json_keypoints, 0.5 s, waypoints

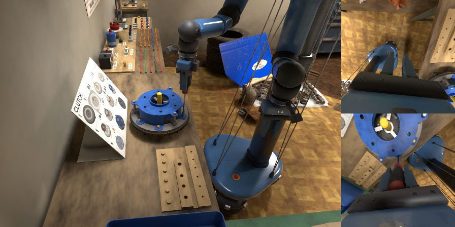R 476 209 243, 0 0 -100, -54 -84 -1, 33. L 223 471 201, 1 2 -100, 99 -14 1, 24. Base. Camera 625 1011 742, -9 -78 -63, -99 10 1
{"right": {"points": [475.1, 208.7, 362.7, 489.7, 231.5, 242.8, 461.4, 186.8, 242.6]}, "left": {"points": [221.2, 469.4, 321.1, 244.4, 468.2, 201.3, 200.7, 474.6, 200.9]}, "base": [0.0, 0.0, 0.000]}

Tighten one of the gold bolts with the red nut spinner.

{"right": {"points": [474.5, 208.5, 362.3, 485.1, 206.6, 242.4, 465.5, 210.1, 242.3]}, "left": {"points": [221.1, 469.3, 321.1, 244.4, 468.2, 201.3, 200.7, 474.5, 201.0]}}
